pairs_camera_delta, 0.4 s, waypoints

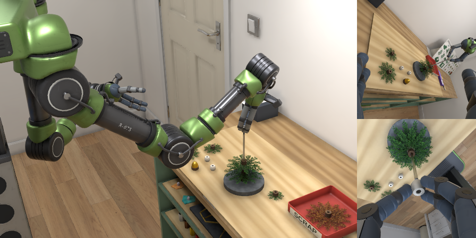R 216 22 1546, -23 86 47, -34 38 -86, 10, tips 0 -14 146, 12 14 146, -12 13 147. L -136 -76 1805, 98 21 -6, 3 -38 -92, 126, tips 0 75 145, 12 -74 147, -12 -74 147. Base. Camera 1005, -6 -88 -48

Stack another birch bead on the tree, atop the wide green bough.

R: position x=+4 y=+64 z=+35 rotation rx=+0.0 ry=+0.0 rz=-0.1 grip=-10 thumb thumb_x=+0 thumb_y=+6 thumb_z=-2 index index_x=+0 index_y=-5 index_z=-2 middle middle_x=+0 middle_y=-6 middle_z=-2 | L: position x=+0 y=+0 z=+0 | base forward=+0 left=+0 turn_left=+0.0
